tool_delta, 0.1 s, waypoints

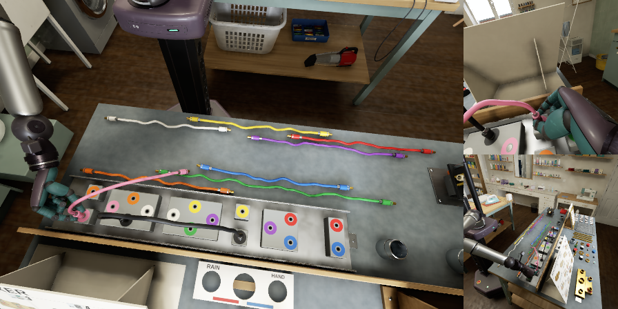R -410 578 91, 63 67 -40, -53 0 -85, 2, tips 15 35 124, 16 59 125, 6 45 62, -11 44 55, -22 42 51. Base. Camera 1506, 1 91 42, 100 -1 0

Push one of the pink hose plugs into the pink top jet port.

R493499502500500500498t505535482i507467482m500500499r501500500l501500500 B500500500
